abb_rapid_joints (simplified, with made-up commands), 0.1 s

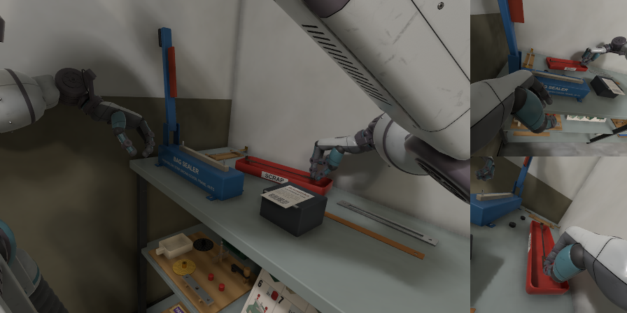R joints 61 31 -59 70 104 -61 -64, 738 -59 59, -4 25 -97, 14 96 25, 0, tips 22 50 152, 26 66 155, 9 56 79. L joints -32 15 30 140 66 -66 18, 293 273 106, 6 -71 -70, -98 -19 11, 30, tips 21 -33 153, 30 -83 155, 6 -83 155. Torso joints 554. Base. Camera -27 -439 334, 68 68 -29, 72 -68 10
T_ROB_R: MoveAbsJ [61.3,30.7,-58.8,69.8,103.8,-60.9,-64.1], v10, fine, tool0;
T_ROB_R: g_MoveTo 0.0;
T_ROB_R: Set_thumb [21.7,50.4,152.3];
T_ROB_R: Set_index [25.8,65.7,154.6];
T_ROB_R: Set_middle [8.6,56.1,78.8];
T_ROB_L: MoveAbsJ [-32.1,14.6,30.2,140.0,66.1,-65.6,18.2], v10, fine, tool0;
T_ROB_L: g_MoveTo 30.0;
T_ROB_L: Set_thumb [21.4,-32.6,153.3];
T_ROB_L: Set_index [29.7,-82.7,154.6];
T_ROB_L: Set_middle [5.7,-83.4,154.6];
Set_torso [554.1];
Set_base [0.0,0.0,0.0];

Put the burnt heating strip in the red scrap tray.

T_ROB_R: MoveAbsJ [61.3,29.8,-60.9,69.5,99.6,-59.3,-62.9], v150, fine, tool0;
T_ROB_R: Set_thumb [26.4,75.5,142.0];
T_ROB_R: Set_index [29.8,39.2,141.9];
T_ROB_R: Set_middle [8.7,56.2,78.8];
T_ROB_L: MoveAbsJ [-32.1,14.5,30.2,140.0,66.1,-65.6,18.2], v10, fine, tool0;
T_ROB_L: g_MoveTo 30.6;
T_ROB_L: Set_thumb [21.6,-32.7,153.4];
T_ROB_L: Set_index [29.7,-83.0,154.6];
T_ROB_L: Set_middle [5.7,-83.4,154.7];
Set_base [-0.1,0.1,0.0];
